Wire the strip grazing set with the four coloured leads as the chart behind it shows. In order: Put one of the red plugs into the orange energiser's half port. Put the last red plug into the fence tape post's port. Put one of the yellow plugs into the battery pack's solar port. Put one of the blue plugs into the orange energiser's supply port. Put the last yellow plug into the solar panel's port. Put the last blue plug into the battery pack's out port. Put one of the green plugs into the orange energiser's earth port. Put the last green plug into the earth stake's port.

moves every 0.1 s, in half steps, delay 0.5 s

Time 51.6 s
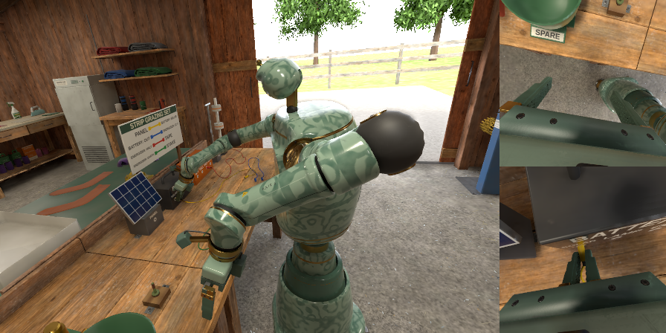C523 R395652528452587514528500596011e472594569 L471618353477597508530500595110e547531339

R502500499
hold
hold
hold
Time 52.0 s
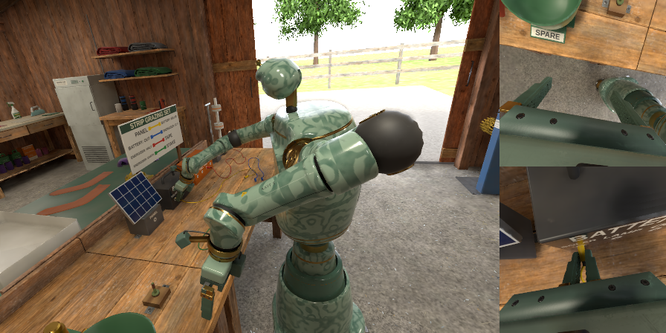C523 R396652528452586514528500596011e472594570 L471618353477597508530500595110e547531339

R513478497
R526456495500498500500
R540440496500496500500e512466531
R550436502500490500500
R559450514500478500500
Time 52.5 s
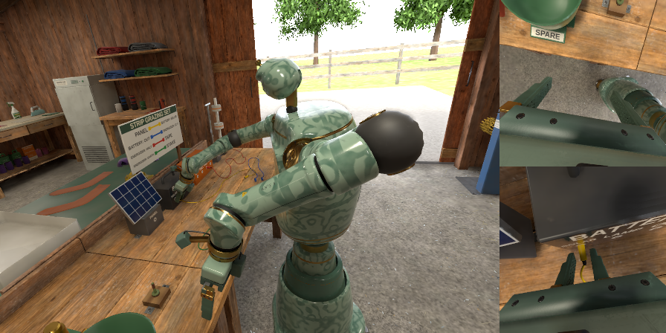C523 R396652527452587514528500596028e473594569 L471618353477597508530500595110e547531339

R566472530500468500500
R565490538499464498500
R562496540499462498500
R559500540500462497500
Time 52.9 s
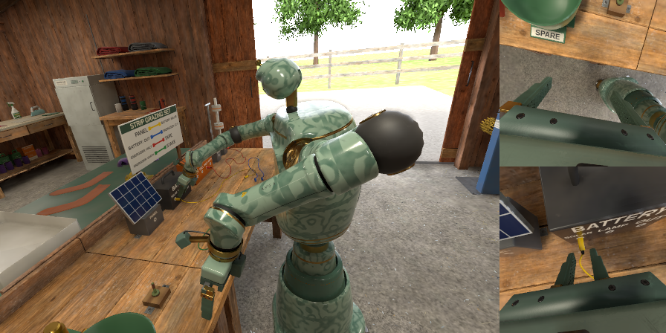C523 R404641527451587512524500597028e475588576 L471618353477597508530500595110e547531339

R559502540500462497500
R561500539499462498500
R561500539499462498500
R561500539499462498500
